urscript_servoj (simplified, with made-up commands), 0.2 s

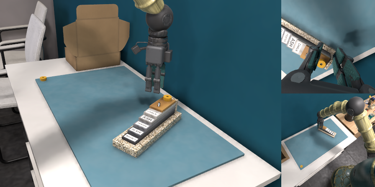R joints 138 6 -22 100 15 -40 52, 729 -468 134, 0 -1 -100, 99 10 0, 38. Torso joints 598. Base. Camera -57 -766 515, 82 36 -45, 43 -90 5
servoj([2.4125, 0.1049, -0.3880, 1.7389, 0.2668, -0.6964, 0.9003])
rq_move(169)
set_torso([0.598])
set_base([0.000, 0.000, 0.0000])

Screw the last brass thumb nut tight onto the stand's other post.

servoj([2.4274, 0.0615, -0.3099, 1.7859, 0.2386, -0.6595, 0.8358])
set_base([0.000, 0.000, -0.0004])
